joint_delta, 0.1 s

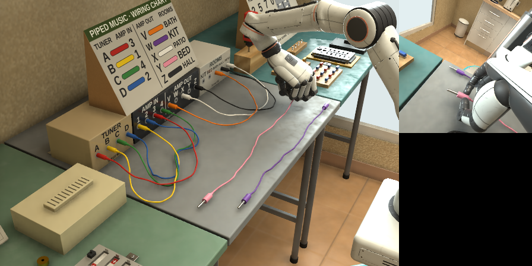R joints 20 40 72 -64 125 121, 540 -295 24, 1 -18 -98, -100 -1 -1, 0, tips 24 51 154, 26 80 156, 9 63 90, -14 59 80, -31 59 72. Torso joints 317. Base. Camera 29 1136 800, 45 -72 -52, -85 -53 0

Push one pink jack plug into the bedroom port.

R463492502457471427500t501509497i501492496m500501499r499502499l501500500
